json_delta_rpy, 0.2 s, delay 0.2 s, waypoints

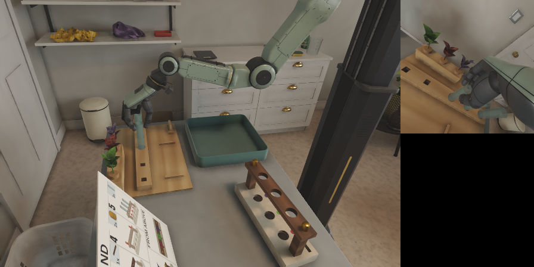R 736 159 142, 1 0 -100, 95 30 1, 24, tips 20 31 149, 31 74 150, 8 75 150, -13 49 80. Base. Camera 459 975 671, 4 -83 -56, -100 -7 3

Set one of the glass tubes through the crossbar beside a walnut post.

{"arm": {"position": {"x": 0.0, "y": 0.0, "z": 15.0}, "rotation": {"roll": -0.1, "pitch": 0.3, "yaw": 0.1}, "grip": 0.05, "thumb": {"thumb_x": 3.0, "thumb_y": 29.0, "thumb_z": -9.5}, "index": {"index_x": -2.1, "index_y": -13.1, "index_z": -5.3}, "middle": {"middle_x": -1.0, "middle_y": -12.1, "middle_z": -6.2}, "ring": {"ring_x": 0.0, "ring_y": 0.1, "ring_z": -5.7}}, "base": {"forward": -0.1, "left": 0.0, "turn_left": 0.0}}
